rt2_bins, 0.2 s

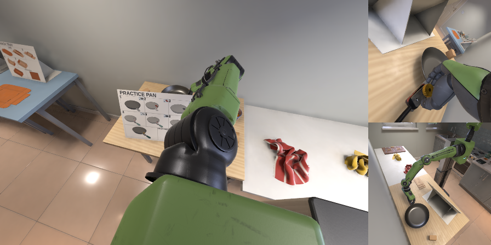R 162 -732 74, 0 -24 -97, 94 33 -8, 43, tips 15 18 124, 24 76 125, 6 76 125, -10 40 66. Base. Head -74 56. Camera 69 -69 700, 15 -54 -83, -96 -27 0

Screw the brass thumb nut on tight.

0 127 129 128 103 117 175 140 128 128 128 128 128 128 128 128 128 128 128 128 128 128 128 128 128
